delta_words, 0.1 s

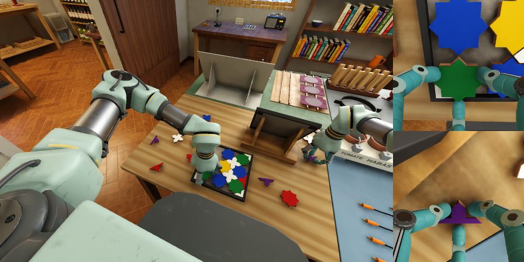R 511 582 378, 0 100 0, 100 0 -9, 28, tips 0 -20 146, 19 11 147, -20 12 146. L 28 568 289, 0 100 0, 99 0 13, 50, tips 0 33 146, 29 -16 146, -29 -16 146. Base. Head 23 47. Camera 600, 0 74 68, 100 0 0

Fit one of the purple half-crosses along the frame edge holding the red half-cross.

R right 0 close 9t500505500i496497500m504497500 L right 0 tipaway 0 close 15t500491498i489506497m510506497 B500500500
